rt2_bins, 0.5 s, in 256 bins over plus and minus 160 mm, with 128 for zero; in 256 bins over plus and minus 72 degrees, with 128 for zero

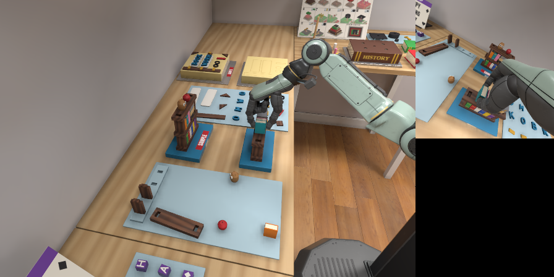R 491 -211 152, 4 17 -98, 99 -16 1, 16, tips 19 32 148, 20 80 150, 8 54 76, -13 51 68. Camera 582 487 690, 9 -75 -66, -100 -9 -3

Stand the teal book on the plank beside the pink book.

0 129 126 119 129 127 127 253 128 128 128 128 128 128 128 128 128 128 128 128
